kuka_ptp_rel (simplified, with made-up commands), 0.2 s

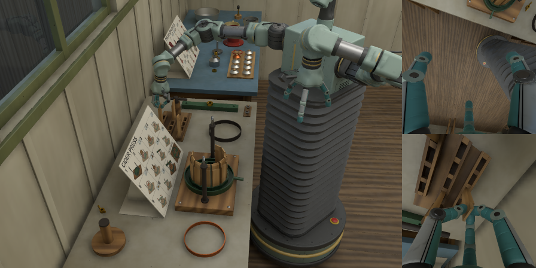R joints 84 67 -107 70 -111 74 -148, 489 -583 853, 8 -9 -99, 67 -73 12, 2, tips 0 -12 146, 6 6 144, -5 6 144. L joints 127 47 -96 111 -103 126 -69, 399 230 1211, 0 0 -100, 0 -100 0, 142, tips 0 82 147, 71 -41 147, -71 -41 147. Torso joints 396. Base. Camera 1344 901 1926, -48 -64 -60, -79 62 -2

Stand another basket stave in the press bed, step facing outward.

R: PTP_REL {A1 5.63, A2 1.67, A3 -0.39, A4 2.70, A5 -2.53, A6 6.31, A7 -1.78}
R: GRIP(19.5)
L: PTP_REL {A1 0.02, A2 0.06, A3 0.02, A4 0.07, A5 0.01, A6 0.01, A7 0.02}
